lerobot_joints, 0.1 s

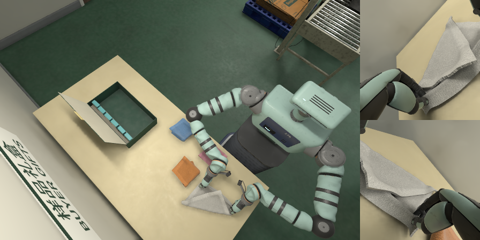R joints 63 45 -71 110 56 -89 106, 498 -96 33, 0 0 -100, 100 7 0, 0, tips 12 35 103, 16 48 105, 3 46 104. L joints 80 47 -92 113 60 -88 129, 482 101 32, 0 0 -100, -100 -7 0, 0, tips 12 -35 103, 15 -48 104, 4 -48 104. Torso joints 239. Base. Camera 766 -162 1257, -34 -23 -91, -69 72 7
{"right_j1.pos": 63.1, "right_j2.pos": 45.4, "right_j3.pos": -71.2, "right_j4.pos": 110.0, "right_j5.pos": 55.9, "right_j6.pos": -89.2, "right_j7.pos": 105.5, "right_grip.pos": 0, "right_thumb_x.pos": 11.7, "right_thumb_y.pos": 34.7, "right_thumb_z.pos": 103.0, "right_index_x.pos": 15.6, "right_index_y.pos": 47.6, "right_index_z.pos": 104.8, "right_middle_x.pos": 3.0, "right_middle_y.pos": 46.3, "right_middle_z.pos": 103.5, "left_j1.pos": 79.6, "left_j2.pos": 46.8, "left_j3.pos": -92.2, "left_j4.pos": 113.3, "left_j5.pos": 59.5, "left_j6.pos": -88.1, "left_j7.pos": 129.4, "left_grip.pos": 0, "left_thumb_x.pos": 12.0, "left_thumb_y.pos": -34.9, "left_thumb_z.pos": 103.0, "left_index_x.pos": 14.7, "left_index_y.pos": -47.8, "left_index_z.pos": 104.4, "left_middle_x.pos": 3.9, "left_middle_y.pos": -47.7, "left_middle_z.pos": 103.7, "t1.pos": 239.2, "forward.pos": 0.0, "left.pos": 0.0, "turn_left.pos": 0.0}

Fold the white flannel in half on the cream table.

{"right_j1.pos": 65.2, "right_j2.pos": 45.5, "right_j3.pos": -70.0, "right_j4.pos": 111.1, "right_j5.pos": 60.5, "right_j6.pos": -92.5, "right_j7.pos": 106.6, "right_grip.pos": 0, "right_thumb_x.pos": 15.8, "right_thumb_y.pos": 57.6, "right_thumb_z.pos": 90.9, "right_index_x.pos": 16.7, "right_index_y.pos": 30.4, "right_index_z.pos": 96.6, "right_middle_x.pos": 4.3, "right_middle_y.pos": 41.3, "right_middle_z.pos": 101.3, "left_j1.pos": 81.7, "left_j2.pos": 48.6, "left_j3.pos": -90.9, "left_j4.pos": 114.8, "left_j5.pos": 63.2, "left_j6.pos": -88.1, "left_j7.pos": 127.4, "left_grip.pos": 0, "left_thumb_x.pos": 16.0, "left_thumb_y.pos": -57.7, "left_thumb_z.pos": 91.1, "left_index_x.pos": 16.5, "left_index_y.pos": -31.8, "left_index_z.pos": 97.4, "left_middle_x.pos": 4.2, "left_middle_y.pos": -41.3, "left_middle_z.pos": 100.9, "t1.pos": 239.4, "forward.pos": -0.1, "left.pos": 0.0, "turn_left.pos": 0.0}
